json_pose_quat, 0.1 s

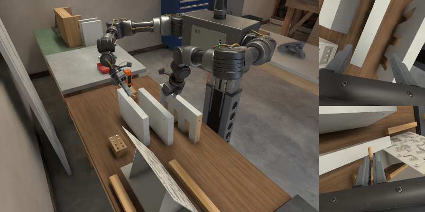R 512 -190 274, -10 67 -73, 19 74 65, 6. L 398 -6 280, 0 -34 -94, -100 0 0, 74. Base. Camera 1084 676 937, -54 -60 -59, -74 68 -1
{"right": {"position": [0.512, -0.190, 0.274], "rotation": [0.082, -0.069, -0.929, -0.355], "gripper": 0.006}, "left": {"position": [0.398, -0.006, 0.280], "rotation": [0.122, 0.697, -0.697, 0.119], "gripper": 0.074}, "base": [0.000, 0.000, 0.000]}

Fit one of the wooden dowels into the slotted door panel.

{"right": {"position": [0.489, -0.203, 0.276], "rotation": [0.138, -0.187, -0.903, -0.363], "gripper": 0.000}, "left": {"position": [0.398, -0.006, 0.281]}}
